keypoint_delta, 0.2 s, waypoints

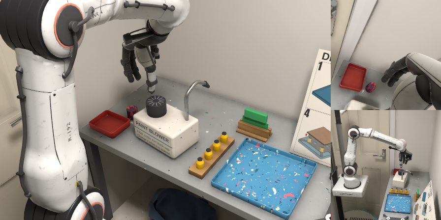R -106 577 980, 0 100 -1, -57 1 82, 70, tips 21 21 176, 34 112 178, 9 112 178, -13 56 91, -31 57 80. Base. Camera 1603, -4 57 82, 100 6 0

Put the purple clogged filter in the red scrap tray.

R468526536504500497497500504t500499500i500500500m500501500r500500502l501500502 B500500500
